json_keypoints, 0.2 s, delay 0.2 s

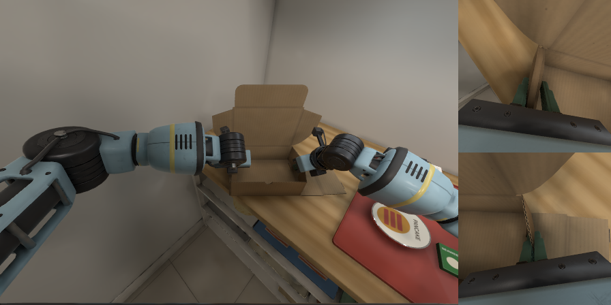R 577 -251 27, 51 14 -85, 28 -96 1, 2. L 580 -12 29, 50 -3 -86, 1 -100 3, 25. Base. Head 0 45. Camera 177 0 495, 71 0 -70, 0 -100 0
{"right": {"points": [515.9, -267.7, 129.1, 573.7, -240.2, 26.9, 579.9, -261.6, 27.1]}, "left": {"points": [519.5, -8.4, 133.1, 580.1, -34.0, 30.2, 579.9, 10.7, 28.7]}, "base": [0.0, 0.0, 0.000], "head": [0.001, 0.785]}

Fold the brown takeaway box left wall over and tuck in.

{"right": {"points": [516.8, -265.3, 115.1, 573.4, -241.0, 11.7, 579.1, -260.5, 12.2]}, "left": {"points": [524.6, -4.4, 107.1, 582.9, -21.4, 2.2, 582.4, 12.7, 2.0]}}
